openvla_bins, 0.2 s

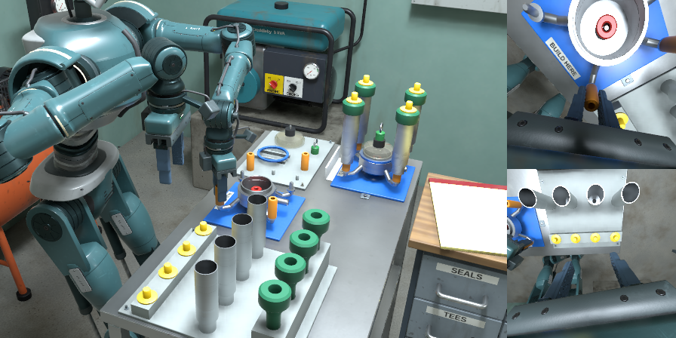R -151 -3 1030, -1 87 50, -20 49 -85, 62. L -80 59 1343, -2 87 50, 36 47 -81, 21. Base. Camera 783, 2 -87 -49

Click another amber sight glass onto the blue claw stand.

128 128 128 128 128 128 143 128 129 129 128 127 127 0 128 128 128
